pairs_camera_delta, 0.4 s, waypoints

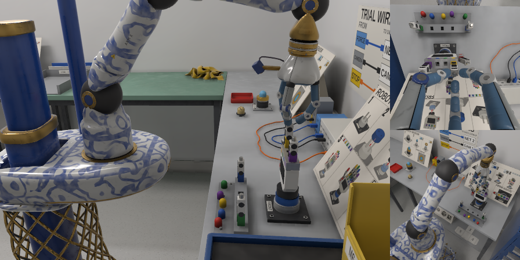R 227 -29 807, -3 90 43, 60 -32 73, 19, tips 0 -18 146, 15 9 147, -15 9 146. Base. Camera 1311, -4 -93 -37

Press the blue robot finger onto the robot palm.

position x=-34 y=-21 z=+2 rotation rx=-1.1 ry=+0.4 rz=-0.9 thumb thumb_x=+0 thumb_y=+1 thumb_z=+0 index index_x=+1 index_y=+0 index_z=+0 middle middle_x=+0 middle_y=+0 middle_z=+0 | base forward=+0 left=+0 turn_left=+0.0
